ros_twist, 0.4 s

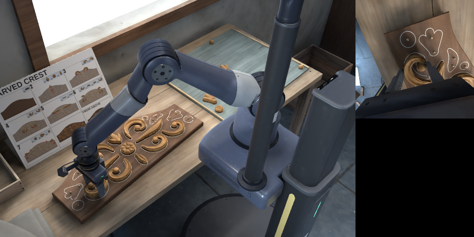R 316 489 56, 0 1 -100, 100 10 0, 59. Base. Camera -435 801 1136, 53 -48 -70, -67 -74 0

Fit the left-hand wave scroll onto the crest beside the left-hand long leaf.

twist: {linear: {x: -0.002, y: 0.000, z: -0.024}, angular: {x: 0.00, y: 0.00, z: 0.00}}
gripper: {position: 0.050}
cmd_vel: {linear: {x: 0.000, y: 0.000}, angular: {z: 0.000}}
